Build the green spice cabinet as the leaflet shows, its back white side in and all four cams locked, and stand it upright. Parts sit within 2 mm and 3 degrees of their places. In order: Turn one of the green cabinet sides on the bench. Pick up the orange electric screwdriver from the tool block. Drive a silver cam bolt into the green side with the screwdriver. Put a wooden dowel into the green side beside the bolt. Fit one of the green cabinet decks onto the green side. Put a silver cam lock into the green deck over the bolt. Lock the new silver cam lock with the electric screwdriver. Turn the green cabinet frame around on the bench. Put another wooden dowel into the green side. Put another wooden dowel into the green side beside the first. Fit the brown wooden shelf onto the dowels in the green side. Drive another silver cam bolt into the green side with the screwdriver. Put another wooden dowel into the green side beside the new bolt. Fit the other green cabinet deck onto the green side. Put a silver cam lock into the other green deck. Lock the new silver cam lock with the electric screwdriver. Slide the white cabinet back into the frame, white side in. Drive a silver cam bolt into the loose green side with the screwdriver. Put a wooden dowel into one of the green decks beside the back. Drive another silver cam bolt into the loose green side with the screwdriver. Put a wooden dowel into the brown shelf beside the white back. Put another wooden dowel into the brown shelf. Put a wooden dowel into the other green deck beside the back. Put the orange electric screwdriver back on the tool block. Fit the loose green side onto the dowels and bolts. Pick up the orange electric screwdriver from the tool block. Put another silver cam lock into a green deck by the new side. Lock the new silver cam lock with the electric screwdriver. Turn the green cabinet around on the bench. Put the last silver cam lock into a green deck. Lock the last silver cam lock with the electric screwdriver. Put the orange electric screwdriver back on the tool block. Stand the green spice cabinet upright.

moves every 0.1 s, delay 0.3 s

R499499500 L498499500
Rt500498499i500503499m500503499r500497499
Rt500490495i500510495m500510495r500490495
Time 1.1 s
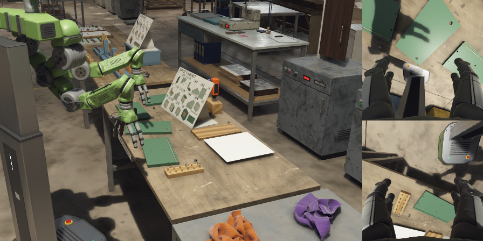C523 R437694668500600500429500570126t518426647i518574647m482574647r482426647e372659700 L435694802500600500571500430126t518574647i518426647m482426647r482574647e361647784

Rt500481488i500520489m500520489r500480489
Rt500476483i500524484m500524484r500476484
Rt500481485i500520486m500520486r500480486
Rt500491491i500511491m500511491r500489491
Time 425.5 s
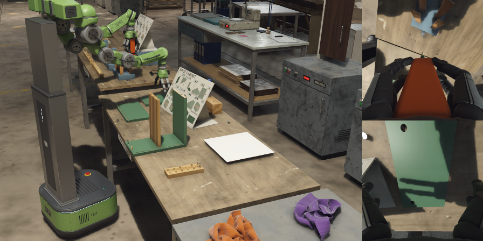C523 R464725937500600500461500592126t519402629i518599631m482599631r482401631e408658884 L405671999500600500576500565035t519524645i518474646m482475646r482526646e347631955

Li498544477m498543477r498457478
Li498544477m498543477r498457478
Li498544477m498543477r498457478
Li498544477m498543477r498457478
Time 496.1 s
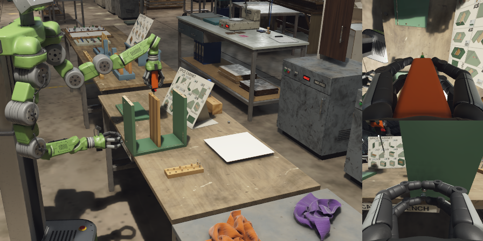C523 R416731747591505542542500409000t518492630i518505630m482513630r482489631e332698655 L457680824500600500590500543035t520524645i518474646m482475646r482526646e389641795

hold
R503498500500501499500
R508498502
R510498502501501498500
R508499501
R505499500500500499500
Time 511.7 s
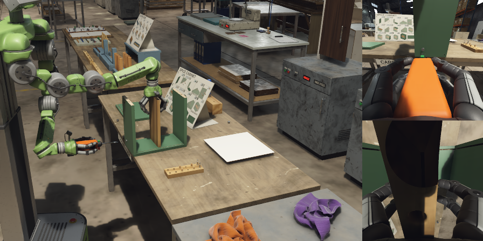C523 R460697759501600500408501460055t518465635i518535636m482536635r482464635e391645725 L383733732592507539539500408035t520524645i518474646m482475646r482526646e315693775

R497519499
hold
hold
hold
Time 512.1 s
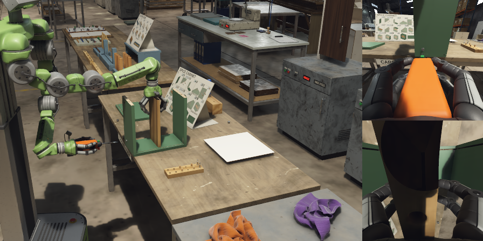C523 R460697759502600501408502460055t518465635i518535636m482536635r482464635e391645725 L382733732592507539539500408035t520524645i518474646m482475646r482526646e315693775

R497521499
R496522499
R496523498
hold
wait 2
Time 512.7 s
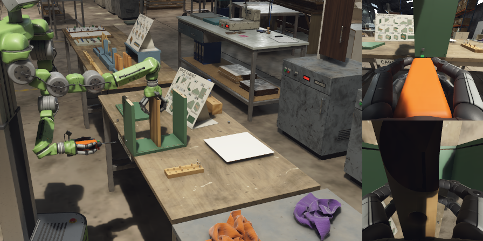C523 R460697759502600501408503461055t518465635i518535636m482536635r482464635e391645725 L382733732592507539539500408035t520524645i518474646m482475646r482526646e315693775

hold
R496524498 L504500501
hold
hold
hold
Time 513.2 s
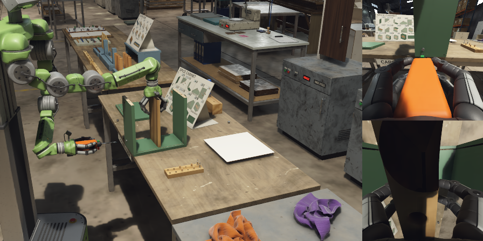C523 R460697759502600501408503461055t518465635i518535636m482536635r482464635e391645725 L382733732592507539539500408035t520524645i518474646m482475646r482526646e315693775

L507501503
L514501505
L521502507500500500500
L524502508
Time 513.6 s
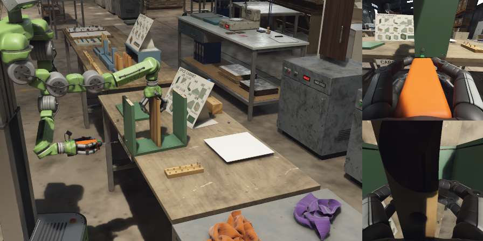C523 R460697759502600501408502461055t518465635i518535636m482536635r482464635e391645725 L383733732592507539539500408035t520524645i518474646m482475646r482526646e315693775

L521501507
L514501505
hold
L503500501
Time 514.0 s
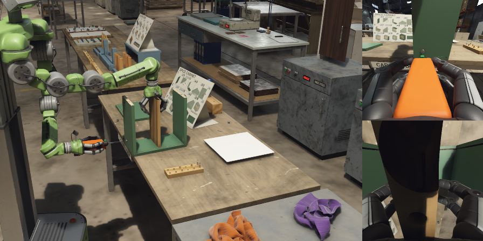C523 R460697759502600501408502461055t518465635i518535636m482536635r482464635e391645725 L391733735592507539539500408035t520524645i518474646m482475646r482526646e316694776

hold
hold
hold
hold
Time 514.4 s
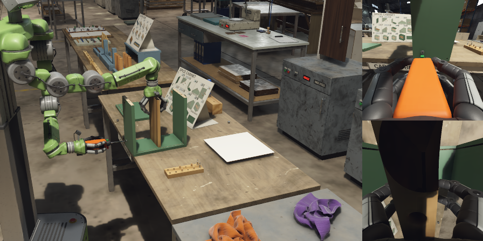C523 R460697759502600501408503461055t518465635i518535636m482536635r482464635e391645725 L393733736592507539539500408035t520524645i518473646m482475646r482526646e317694777

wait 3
L504501501
L505501502
L505501502
hold
hold
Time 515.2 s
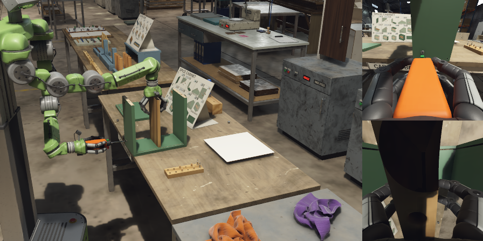C523 R460697759502600501408502461055t518465635i518535636m482536635r482464635e391645725 L394733736592507539539500408035t520524645i518473646m482475646r482526646e317694777

L505501502
R497525499
hold
L506501502
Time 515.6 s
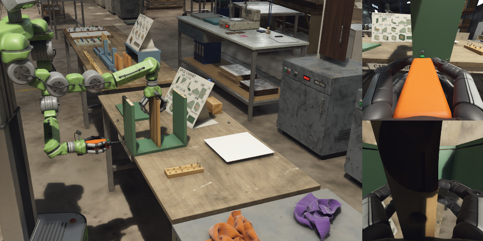C523 R460697759502600501408502461055t518465635i518535636m482536635r482464635e391644725 L394733736592506539539500408035t520524645i518473646m482475646r482525646e317694777

hold
hold
hold
hold
